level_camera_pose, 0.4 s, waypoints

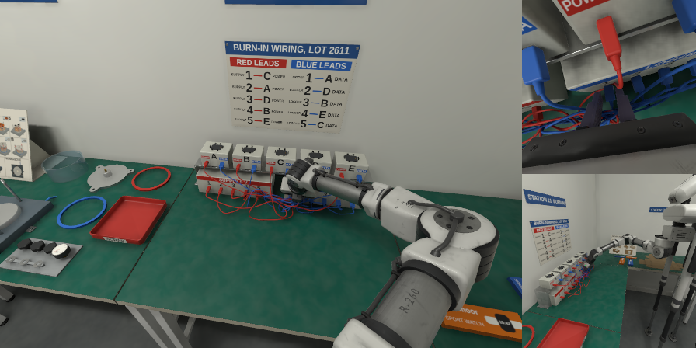R 134 597 616, 11 86 49, 97 1 -23, 24. Base. Head 7 39. Camera 657, 0 63 78, 100 0 0
R534649404511586549597501477024 B500500500 E500500

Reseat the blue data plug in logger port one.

R534653404511586549597501477024
